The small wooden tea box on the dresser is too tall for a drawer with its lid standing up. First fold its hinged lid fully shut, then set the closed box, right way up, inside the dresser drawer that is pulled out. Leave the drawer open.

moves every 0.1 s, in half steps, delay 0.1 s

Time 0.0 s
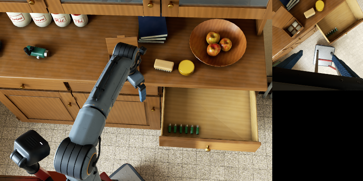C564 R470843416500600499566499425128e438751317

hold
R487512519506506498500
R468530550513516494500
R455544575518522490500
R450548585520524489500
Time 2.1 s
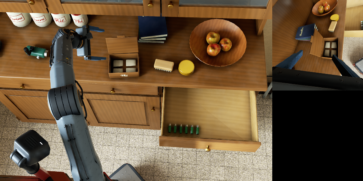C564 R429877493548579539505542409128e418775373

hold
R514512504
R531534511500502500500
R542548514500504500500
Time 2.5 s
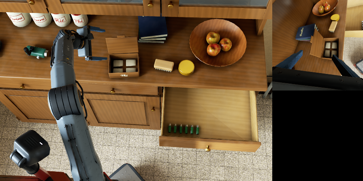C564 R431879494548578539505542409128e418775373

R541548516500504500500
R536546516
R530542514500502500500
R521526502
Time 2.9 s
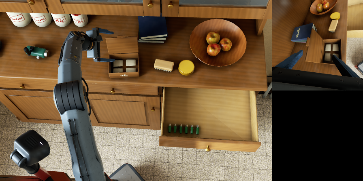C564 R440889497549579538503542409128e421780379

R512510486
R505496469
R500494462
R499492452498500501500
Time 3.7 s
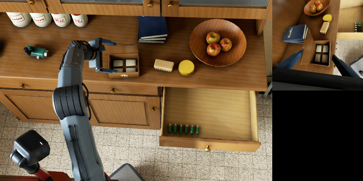C564 R442891480549581531503534406128e422774372

R501546439471502501500
R502556460468502500500
R502558479470500499500
R498550494475500500500
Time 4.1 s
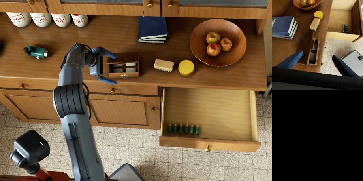C564 R443901468550586513503513401128e422775374

R500538506479500500500
R497514518487500500500
R495490529
R487478546
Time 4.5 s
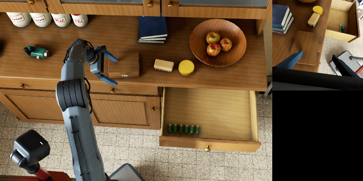C564 R442907470550586502503500400128e421784383

R483484564500500500500
R481494565
R484498554
R489500533
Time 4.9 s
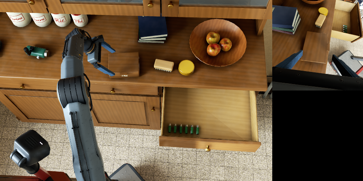C564 R438904483550586501503500400128e419791390

R495500512
hold
hold
R500502500
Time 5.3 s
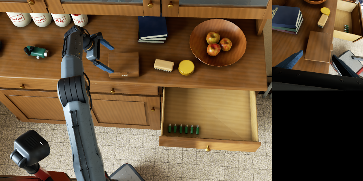C564 R437904486550586501503500400128e418795392

R502506499
R506512498500502500500
R512520498
R517528501503502501500
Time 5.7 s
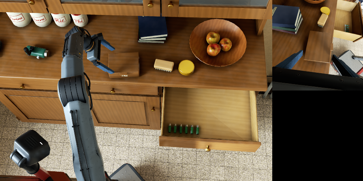C564 R438906486550586501502500400128e418795392

R521536500504500501500
R525542500506500500500
R526546502506500500500
R526544502506500500500
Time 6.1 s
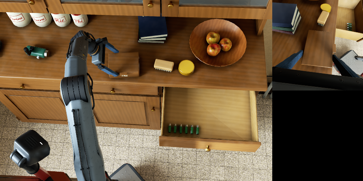C564 R442913486550587503501503400128e420797394

R520532502506500500500
R511518501
R504508499502500499500
R502502499
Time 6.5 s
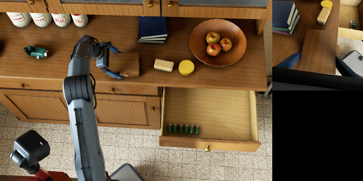C564 R446920486550586506501507400128e422799395

hold
hold
R500500500500500500480
hold
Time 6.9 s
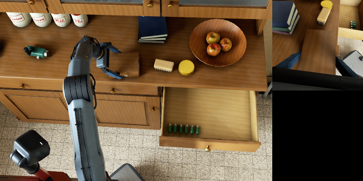C564 R447921486550586507501507400128e422799395

hold
hold
hold
hold
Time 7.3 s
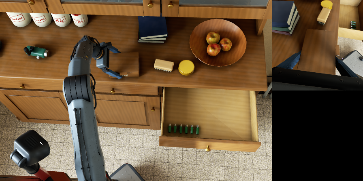C564 R446921486550586507501507400123e422799395

hold
hold
R503472489494500500500
R508446472485500500500
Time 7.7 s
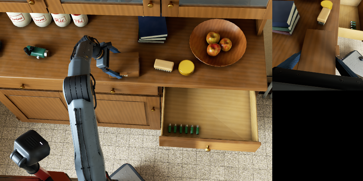C564 R447920486550586506501506400122e422799395

R525440448
R542452428
R557464417
R567480420
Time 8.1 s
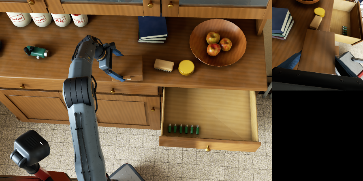C564 R452910476550587501502501400121e425788388

R576488423
R579490426497502499500
R584492433
R587494438499504498500
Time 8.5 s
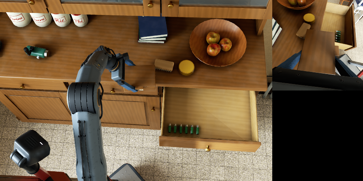C564 R470907457550587501501500400121e433777377

R591496442
R592496445
R595496451499504498500
R597498454
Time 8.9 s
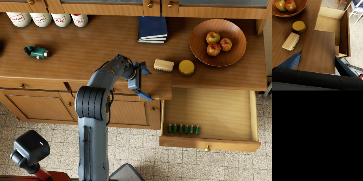C564 R488907446550587500500501400121e443772370

R598500458
R599500460499504498500
R600500464
R603502467
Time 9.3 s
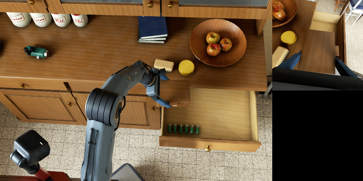C564 R513907436550587499497500400121e452770366

R602504470499502498500
R603504473499504498500
R604504477
R604508477499502498500
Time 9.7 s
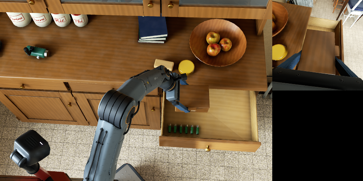C564 R536908430549587498495500400121e463772365

R605510479
R605514481
R603520486
R601526489
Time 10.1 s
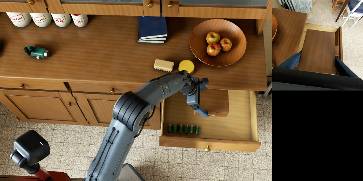C564 R559912426549587497495500400121e475778365

R596540490
R585552492
R558562498
R532560500
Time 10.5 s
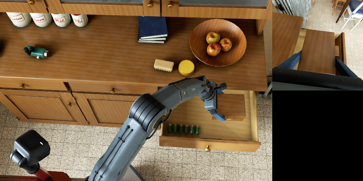C564 R579922424549587497494500400121e488788368

R513536502
R503510501
hold
hold
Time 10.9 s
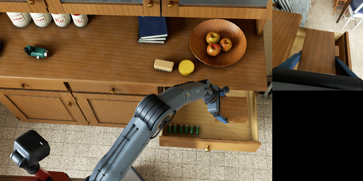C564 R581929424550587497494500400121e493794370

R500528500
R500560500
R500578500
R501576502
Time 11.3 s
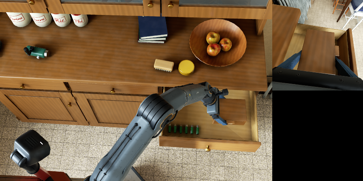C564 R581938424550587497494500400121e495798372

R501574502
R498564501
R498546501
R500530500
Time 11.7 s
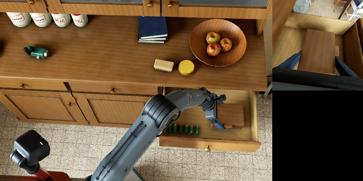C564 R581953424550587497494500400121e499809377

R500520500
R500514500
R500506500
hold
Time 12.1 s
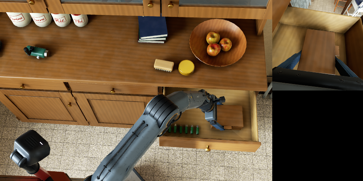C564 R581958424550587498495500400121e500813378

hold
R499502498500502500510
hold
R499502498498500501500
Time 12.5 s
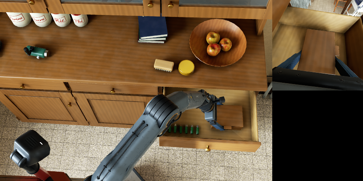C564 R581958424550586498494501400121e500813378

hold
hold
hold
R496494501
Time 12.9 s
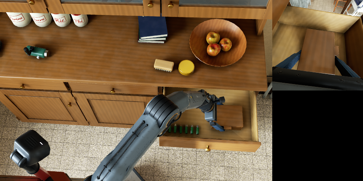C564 R581958424550586497494500400128e500814379

R482468502
R467438502
R457418503
R453412503
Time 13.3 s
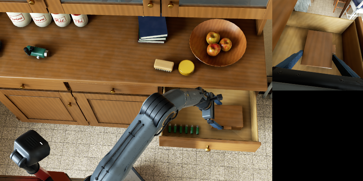C564 R576949424550586497494500400128e497807377

R454408502
R459408503
R463412503
R472422503
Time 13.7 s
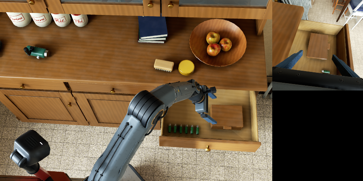C564 R568931425551586497494500400128e487791372

R485454500
R496486499
hold
hold
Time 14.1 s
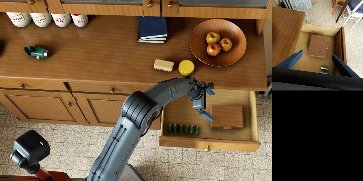C564 R564921425550586497494500400128e482784369

hold
hold
hold
hold
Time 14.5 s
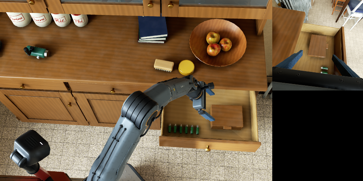C564 R564921425550586497494500400128e482784369

hold
hold
hold
hold
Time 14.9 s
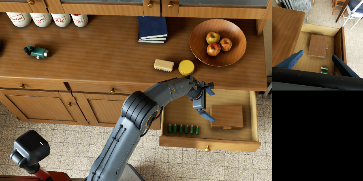C564 R564921425550586497494500400128e482784369

hold
hold
hold
hold
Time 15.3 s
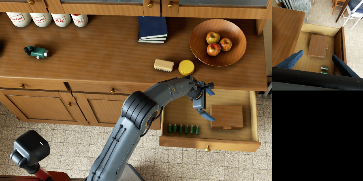C564 R564921425550586497494500400128e482784369

done
